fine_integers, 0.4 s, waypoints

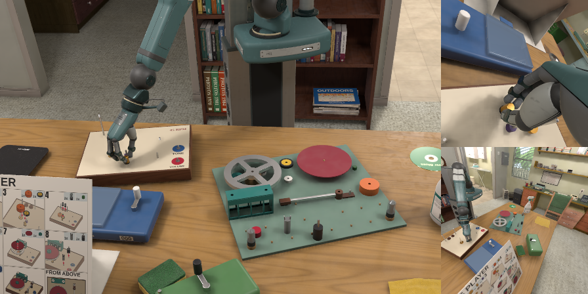R 425 -536 71, 0 0 -100, 54 -84 0, 10, tips 15 34 124, 24 58 125, 6 60 124. Base. Camera 1677 -440 924, -81 12 -57, 19 98 -6
42485,-53637,7115,-30102,-8882,12,999,1547,3423,12354,2370,5825,12501,604,6018,12423,0,0,0

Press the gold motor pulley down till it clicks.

42484,-53644,7403,-30147,-8839,58,853,1566,3514,12278,2335,5783,12489,608,6036,12431,10,0,5
